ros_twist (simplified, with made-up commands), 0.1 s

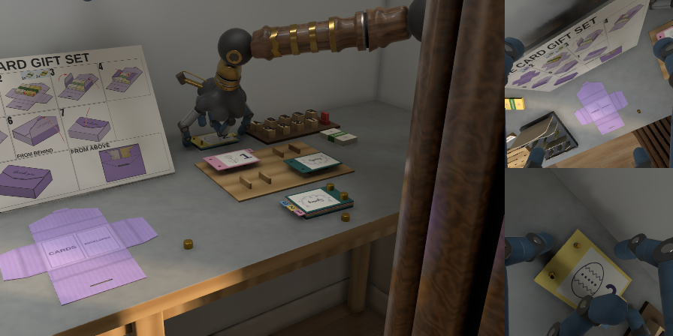R 880 -112 19, 47 2 -88, 5 -100 0, 140, tips 0 -70 179, 55 0 179, 0 90 179, 26 0 113. L 773 241 405, 4 -2 -100, 32 -95 3, 195, tips 0 110 179, 110 0 179, 0 -110 179, -110 0 179. Camera -255 396 470, 80 -44 -40, -48 -87 0

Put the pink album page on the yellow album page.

right_twist: {linear: {x: -0.007, y: 0.005, z: 0.087}, angular: {x: 0.00, y: 0.00, z: 0.00}}
right_gripper: {position: 0.140}
right_thumb: {thumb_x: 0.000, thumb_y: 0.000, thumb_z: 0.000}
right_index: {index_x: 0.000, index_y: 0.000, index_z: 0.000}
right_middle: {middle_x: 0.000, middle_y: 0.000, middle_z: 0.000}
right_ring: {ring_x: 0.000, ring_y: 0.000, ring_z: 0.000}
left_twist: {linear: {x: 0.000, y: 0.000, z: 0.000}, angular: {x: 0.00, y: 0.00, z: 0.00}}
left_gripper: {position: 0.195}
left_thumb: {thumb_x: 0.000, thumb_y: 0.000, thumb_z: 0.000}
left_index: {index_x: 0.000, index_y: 0.000, index_z: 0.000}
left_middle: {middle_x: 0.000, middle_y: 0.000, middle_z: 0.000}
left_ring: {ring_x: 0.000, ring_y: 0.000, ring_z: 0.000}
